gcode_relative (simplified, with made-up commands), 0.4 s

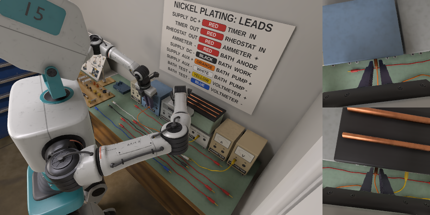R 598 -39 66, 23 8 -97, 31 -95 -1, 19. L 523 192 68, 26 9 -96, 30 -95 0, 20. Base. Camera 99 -598 778, 42 66 -63, 87 -49 7

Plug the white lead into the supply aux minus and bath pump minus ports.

T1 G91 G1 X-11.3 Y-10.9 Z30.5 A-0.5 B-0.8 C-6.8 S19.5
T2 G91 G1 X-17.2 Y6.2 Z29.3 A0.5 B-0.5 C6.8 S19.5
